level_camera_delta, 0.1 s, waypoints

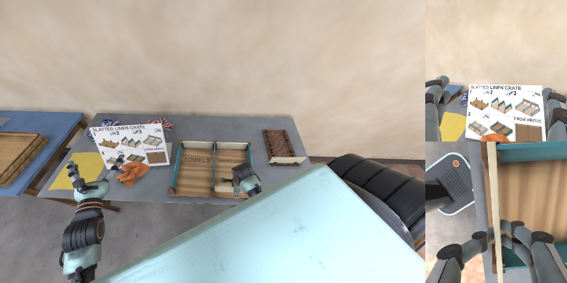R 123 766 231, 1 100 3, 5 -3 100, 2, tips 0 -8 145, 12 10 146, -12 10 146. L -420 469 237, -32 5 95, 94 17 31, 126, tips 0 75 145, 12 -74 147, -12 -74 147. Base. Head -25 55. Camera 903, 0 82 57, 100 0 0

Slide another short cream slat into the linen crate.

R501507500500500500498t500526484i500476488m500479489 L501500501499500499500 B501499500 E501500
